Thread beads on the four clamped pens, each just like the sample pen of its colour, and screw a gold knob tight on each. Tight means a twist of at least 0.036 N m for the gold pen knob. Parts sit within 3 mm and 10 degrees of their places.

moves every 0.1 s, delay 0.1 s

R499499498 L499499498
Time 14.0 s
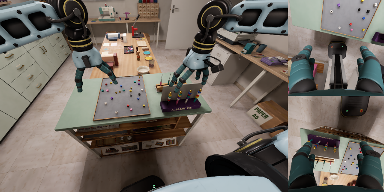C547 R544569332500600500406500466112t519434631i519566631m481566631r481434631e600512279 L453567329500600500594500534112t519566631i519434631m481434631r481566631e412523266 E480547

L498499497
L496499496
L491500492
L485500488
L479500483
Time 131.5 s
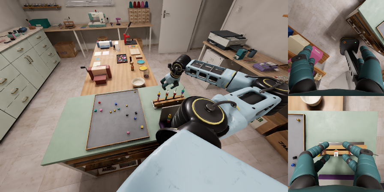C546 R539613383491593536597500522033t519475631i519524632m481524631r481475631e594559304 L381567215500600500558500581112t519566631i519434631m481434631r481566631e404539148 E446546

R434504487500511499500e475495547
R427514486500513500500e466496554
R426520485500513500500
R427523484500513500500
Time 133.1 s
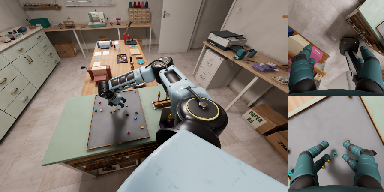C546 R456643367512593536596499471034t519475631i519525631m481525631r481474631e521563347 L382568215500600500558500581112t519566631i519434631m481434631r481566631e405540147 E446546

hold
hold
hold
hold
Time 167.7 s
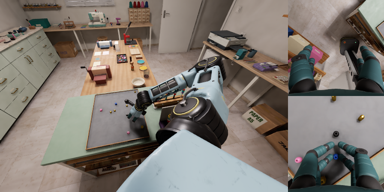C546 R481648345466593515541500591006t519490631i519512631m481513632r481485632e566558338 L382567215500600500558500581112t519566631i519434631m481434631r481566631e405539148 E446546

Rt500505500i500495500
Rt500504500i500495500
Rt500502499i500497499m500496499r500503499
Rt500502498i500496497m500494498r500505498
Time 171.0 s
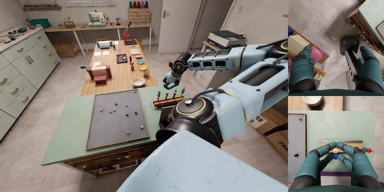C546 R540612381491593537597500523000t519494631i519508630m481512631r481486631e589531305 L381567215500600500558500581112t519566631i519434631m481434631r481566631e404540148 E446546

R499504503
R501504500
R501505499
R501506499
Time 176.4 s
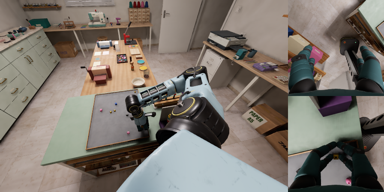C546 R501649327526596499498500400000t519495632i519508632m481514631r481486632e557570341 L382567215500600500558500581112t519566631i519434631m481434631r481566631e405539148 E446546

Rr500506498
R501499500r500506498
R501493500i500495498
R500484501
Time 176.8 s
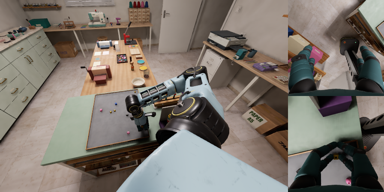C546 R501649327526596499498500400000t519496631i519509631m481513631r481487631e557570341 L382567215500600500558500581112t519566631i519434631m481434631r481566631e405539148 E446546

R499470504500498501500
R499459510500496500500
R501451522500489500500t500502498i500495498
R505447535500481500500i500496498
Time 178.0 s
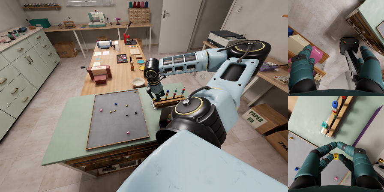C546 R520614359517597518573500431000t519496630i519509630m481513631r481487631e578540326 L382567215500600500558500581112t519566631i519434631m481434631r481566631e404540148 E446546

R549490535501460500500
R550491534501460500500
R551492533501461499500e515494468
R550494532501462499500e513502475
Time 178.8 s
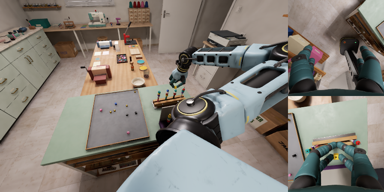C546 R552609382496597525599501513000t519496630i519509630m481513631r481487631e590533305 L381567215500600500558500581112t519566631i519434631m481434631r481566631e404539148 E446546

R510506506501492499500
hold
R501500499
R501499498500500500500
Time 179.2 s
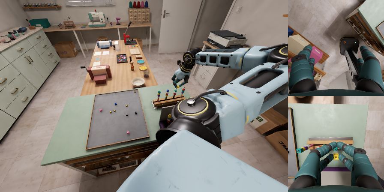C546 R555611384494597525597500523000t519496630i519509631m481513631r481487631e590534305 L381567215500600500558500581112t519566631i519434631m481434631r481566631e404539148 E446546

hold
hold
R500500500
R498501504
R497503508
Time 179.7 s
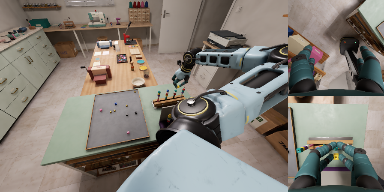C546 R555611384494597525597500523000t519496630i519509631m481513631r481487631e590534305 L381567215500600500558500581112t519566631i519434631m481434631r481566631e404539148 E446546

R498503507
R499504504
R500504500
R501505499
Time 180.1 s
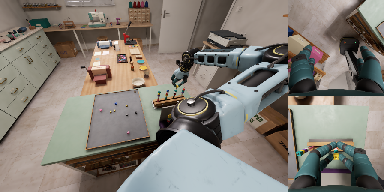C546 R554612387494597525597500523000t519496630i519509631m481513631r481487631e589535307 L381567215500600500558500581112t519566631i519434631m481434631r481566631e404539148 E446546

R501506498
R501507499
R501510499
R501511499
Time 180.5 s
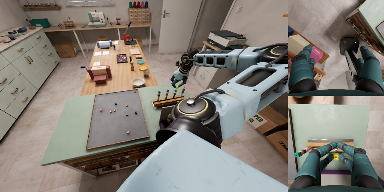C546 R554615387494597525597500523000t519496630i519509631m481513631r481487631e589535308 L381567215500600500558500581112t519566631i519434631m481434631r481566631e404539148 E446546

R500510499
R500508499
hold
hold
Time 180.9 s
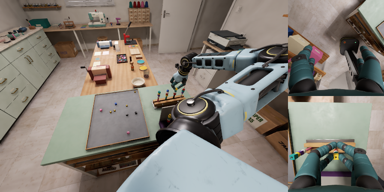C546 R554618387494597525597500523000t519496630i519509631m481513631r481487631e589536309 L381567215500600500558500581112t519566631i519434631m481434631r481566631e404539148 E446546

hold
hold
Rt500500499i500499499m500495498r500504498
R501497499t500491501i500506500m500501499r500498499
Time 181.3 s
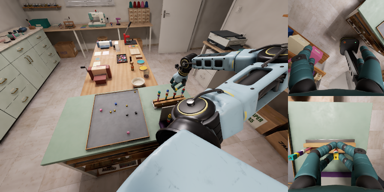C546 R555619387494597525597500523000t519496630i519509631m481513631r481487631e589536310 L381567215500600500558500581112t519566631i519434631m481434631r481566631e404539148 E446546

R501490499t500482501i500514501m500508500r500492500
R499482499t500481501i500515501m500510500r500490500
R490473498500499500500t500488500m500509500e501498497
R477470497m500505500e500499500
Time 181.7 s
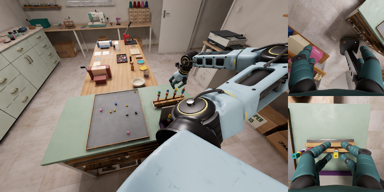C546 R554615387494597525597500523028t519478631i519521631m481521631r481479631e589535309 L381567215500600500558500581112t519566631i519434631m481434631r481566631e404539148 E446546

R457481495500497500500t500499500
R438498494500496500500
R426511494500495500500t500501500i500499500
R422516494500495501500
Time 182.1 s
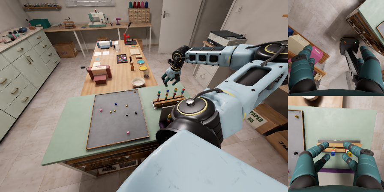C546 R538610386494597525596499526034t519475631i519525631m481524631r481476631e587536312 L381567215500600500558500581112t519566631i519434631m481434631r481566631e404539148 E446546

R422517493500495501500
R423517492500495501500
R423518491500495501500
R423519492501495501500
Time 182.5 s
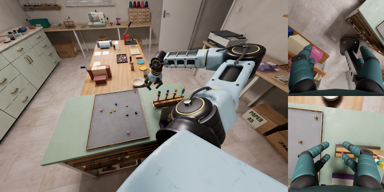C546 R511617384492597524595499532032t519476631i519524631m481524631r481476631e578543327 L382567215500600500558500581112t519566631i519434631m481434631r481566631e404539148 E446546

R423521492501495501500
R423522493501495501500
R424523493501495501500
R424524493501495501500e438540519
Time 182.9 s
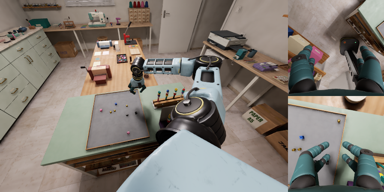C546 R484624381491597523593500538032t519476631i519524631m481524631r481476631e562558340 L382567215500600500558500581112t519566631i519434631m481434631r481566631e405539148 E446546

R425525492501495501500e434535513
R427526493501495500500e432530507
R434528493501495500500
R445529494
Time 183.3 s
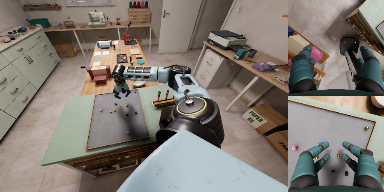C546 R458634379490597522590500543032t519476631i519524631m481524631r481476631e540571346 L382567215500600500558500581112t519566631i519434631m481434631r481566631e405539148 E446546

R463528496502497501500
R480524498
R493515500
hold
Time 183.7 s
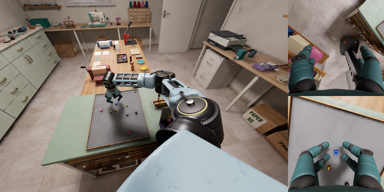C546 R445643378489597523589499545032t519476631i519524631m481524631r481476631e525577344 L382567215500600500558500581112t519566631i519434631m481434631r481566631e405539148 E446546

hold
hold
R501500499
R501501499t500505500i500494500m500495500r500505500
R501507500
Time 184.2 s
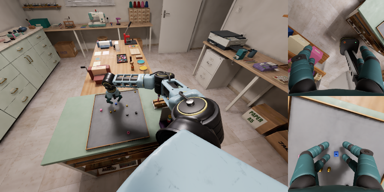C546 R445644378488597523589500546032t519476631i519524631m481524631r481476631e524578344 L382567215500600500558500581112t519566631i519434631m481434631r481566631e405539148 E446546

R501512500500499500500t500505500i500494500m500495500r500505500
R501513500t500505500i500494500m500495500r500505500
R502510500t500505500i500494500m500495500r500505500
R502506500t500505500i500494500m500495500r500505500
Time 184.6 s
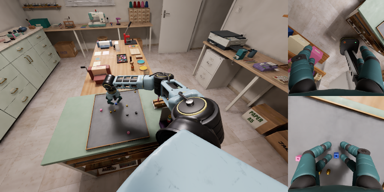C546 R444647378488597523589500546019t519482631i519517631m481518631r481482631e523579343 L382567215500600500558500581112t519566631i519434631m481434631r481566631e405539148 E446546

R501502500t500505500i500494500m500495500r500505500
Rt500505500i500494500m500495500r500505500
Rt500505500i500494500m500499500r500499500
Rt500505500i500494500m500500499r500499500
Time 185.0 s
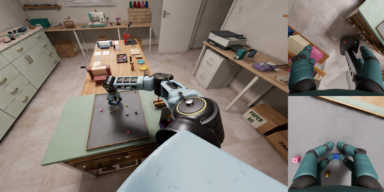C546 R445649378488597523589500546005t519489631i519510631m481514632r481486631e523580343 L382567215500600500558500581112t519566631i519434631m481434631r481566631e405539148 E446546

Rt500505500
Rt500502499i500496498m500494498r500506498
Rt500502498i500495497m500493498r500507498
Rr500507498
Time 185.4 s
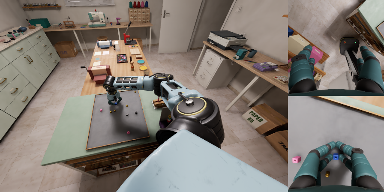C546 R445649378488597523589500546000t519493632i519506632m481513631r481485631e523580343 L382567215500600500558500581112t519566631i519434631m481434631r481566631e405539148 E446546

Ri500496498
hold
R501498499
R501491499
R503482499
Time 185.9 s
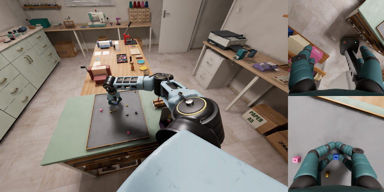C546 R445649378488597523589500546000t519492631i519505631m481513631r481486631e523580343 L382567215500600500558500581112t519566631i519434631m481434631r481566631e405539148 E446546

R513472502
R527466504500501500500
R546467508499503500500
R562470510499504500500
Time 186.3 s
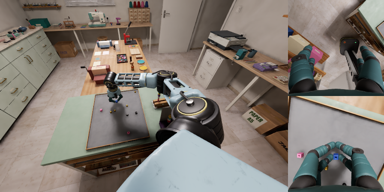C546 R448641379488596524589500546000t519492631i519505631m481513631r481486631e528576345 L382567215500600500558500581112t519566631i519434631m481434631r481566631e405539148 E446546

R572474511499504500500
R575475511499504499500
R576476511499504499500
R576477510499505499500
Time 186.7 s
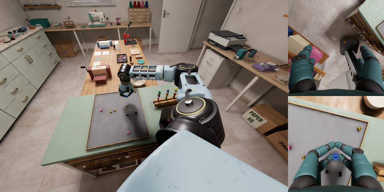C546 R471631383488596524591500542000t519492631i519505631m481513631r481486631e549567344 L382567215500600500558500581112t519566631i519434631m481434631r481566631e405539148 E446546

R576478509499505499500
R577478508499505499500
R578478506499504500500
R578479505500504500500t500502499i500497498
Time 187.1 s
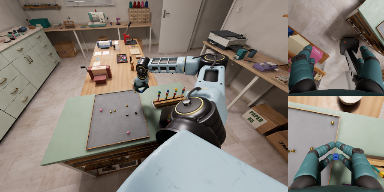C546 R497623386490596524593500537000t519492631i519505631m481513631r481486631e568553337 L382567215500600500558500581112t519566631i519434631m481434631r481566631e405539148 E446546

R578480504500504500500e534467462
R578481504499505499500
R578482502499505499500
R579484501499505499500
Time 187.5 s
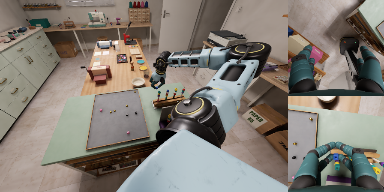C546 R524616388491596525595500532000t519492630i519505630m481513631r481486631e581540323 L382567215500600500558500581112t519566631i519434631m481434631r481566631e404539148 E446546

R579485500500505500500
R577486498500505500500e517491465
R571488497500504500500e514496470
R562492496500503499500e511500476
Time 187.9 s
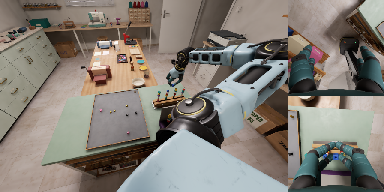C546 R551611389493596525596500527000t519492630i519505630m481513631r481486631e588534310 L382567215500600500558500581112t519566631i519434631m481434631r481566631e404539148 E446546

R546499497500503499500
R531505498
R516506498
hold
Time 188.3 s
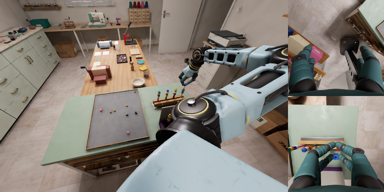C546 R569610388494597525597500523000t519492630i519505630m481513631r481486631e591534303 L381567215500600500558500581112t519566631i519434631m481434631r481566631e404539148 E446546

hold
hold
R499500504
R498502509
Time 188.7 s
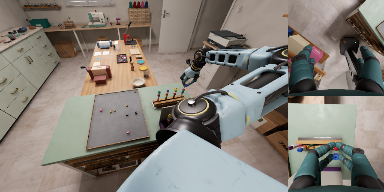C546 R570611388494597525597500523000t519492630i519505630m481513631r481486631e591534303 L381567215500600500558500581112t519566631i519434631m481434631r481566631e404539148 E446546

R498504509
R499504505
R500504500
R500504498
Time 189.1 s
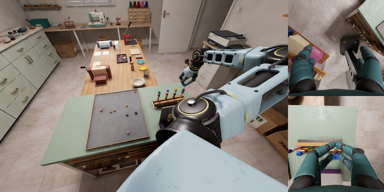C546 R570613391494597525597500523000t519492630i519505630m481513631r481486631e590536306 L381567215500600500558500581112t519566631i519434631m481434631r481566631e404539148 E446546

R500506498
R500508499
R501510499
R501511499
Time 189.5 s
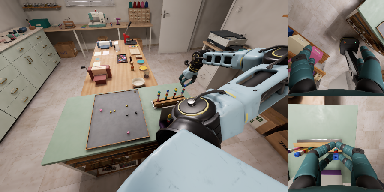C546 R570615391494597525597500523000t519492630i519505630m481513631r481486631e590536307 L381567215500600500558500581112t519566631i519434631m481434631r481566631e404539148 E446546

R500510499
R500508499
hold
hold
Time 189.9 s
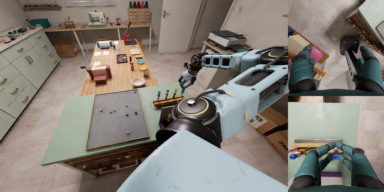C546 R570619391494597525597500523000t519492630i519505630m481513631r481486631e590537308 L381567215500600500558500581112t519566631i519434631m481434631r481566631e404539148 E446546

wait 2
Rt500500499i500499499m500495498r500505498
R500497499t500495500i500505500m500500499r500501499
R500491499t500490501i500512501m500505500r500496500
R499482499t500490501i500513501m500506500r500494500
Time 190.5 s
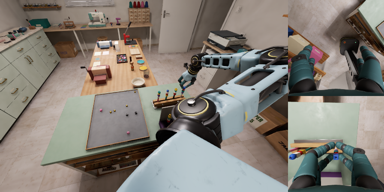C546 R570619391494597525597500523003t519489630i519508630m481514631r481486631e590537308 L381567215500600500558500581112t519566631i519434631m481434631r481566631e404539148 E446546

R493473500499498500500m500506501
R483469501498495500500m500503500
R463480503497490499500r500499500
R444497504496485499500e489507526
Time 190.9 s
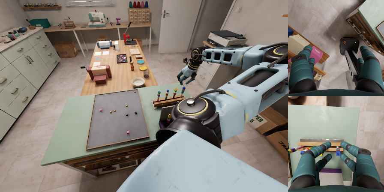C546 R566610391494597524596500526022t519481631i519519631m481519631r481481631e589535307 L381567215500600500558500581112t519566631i519434631m481434631r481566631e404539148 E446546

R431511503495482498500e485513534
R427517500494480498500e481518538
R427519495494480497500
R427521490495480497500
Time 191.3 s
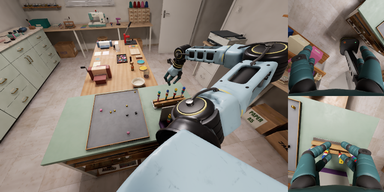C546 R543613392492598516588500547023t519481631i519519631m481519631r481481631e585538317 L382567215500600500558500581112t519566631i519434631m481434631r481566631e404539148 E446546

R428522486495480497500
R429523483496480497500
R430524481496480497500
R431525478496480497500
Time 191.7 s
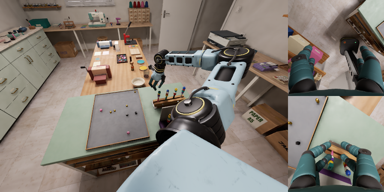C546 R517621387494600508575499567023t519481631i519519631m481519631r481481631e576546330 L382567215500600500558500581112t519566631i519434631m481434631r481566631e404539148 E446546

R433526475496481496500
R434527473496481496500
R435528471497481496500
R437529471497481496500
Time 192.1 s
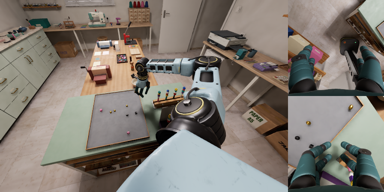C546 R494631379498600501557500582023t519481631i519519631m481520631r481481631e562558340 L382567215500600500558500581112t519566631i519434631m481434631r481566631e405539148 E446546

R445529473498484496500e452531511
R455529476499487497500e457524507
R470526483500491498500
R483522490500494499500
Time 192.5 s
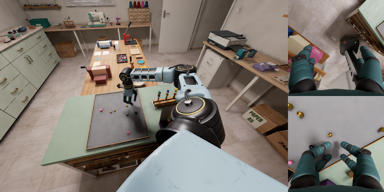C546 R475642370503600498540500592023t519481631i519519631m481520631r481481631e546570345 L382567215500600500558500581112t519566631i519434631m481434631r481566631e405539148 E446546

R494514495
R499507498
hold
hold
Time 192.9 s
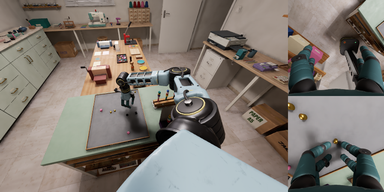C546 R472646368504600499537500593023t519481631i519519631m481520631r481481631e541573345 L382567215500600500558500581112t519566631i519434631m481434631r481566631e405539148 E446546

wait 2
Re498494502
Re497489503
Re496485504
Re496483504
